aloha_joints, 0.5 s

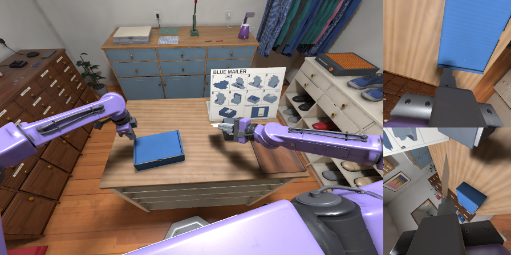R joints 27 102 126 135 -13 4 25, 467 -257 1039, 72 53 -44, -57 9 -82, 0. L joints 99 32 69 85 -55 -89 -16, 560 147 984, 1 0 -100, -100 4 -1, 0. Torso joints 827. Base. Head -16 52. Camera 123 -20 1536, 59 -17 -79, -27 -96 0
[1.731, 0.561, 1.210, 1.483, -0.954, -1.560, -0.276, 0.00, 0.464, 1.786, 2.208, 2.359, -0.219, 0.064, 0.441, 0.00, 0.827, 0.000, 0.000, 0.000, -0.274, 0.907]

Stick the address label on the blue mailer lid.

[1.729, 0.562, 1.211, 1.481, -0.954, -1.558, -0.280, 0.00, 0.332, 1.314, 2.443, 2.392, 0.425, 0.563, -0.639, 0.00, 0.828, 0.000, 0.000, 0.000, -0.274, 0.907]
